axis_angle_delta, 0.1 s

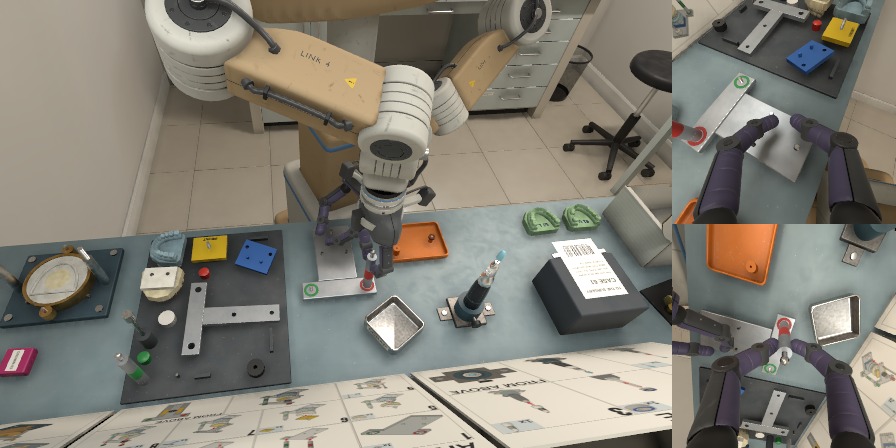R 385 -150 91, 0 1 -100, 100 -8 0, 10, tips 0 -13 145, 0 14 146. L 271 -176 40, 15 -73 -67, -98 -20 0, 12, tips 0 15 146, 0 -14 147. Base. Camera 677 -377 630, -55 30 -78, 44 90 4

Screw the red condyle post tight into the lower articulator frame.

right position: 0.0 0.0 0.0; rotation: 0.01 0.01 -1.00 6.5; gripper: 0.0; thumb: 0.0 -0.1 0.0; index: 0.0 0.1 0.0
left position: 0.0 0.0 0.0; index: 0.0 -0.1 0.0
base: 0.0 0.0 0.0
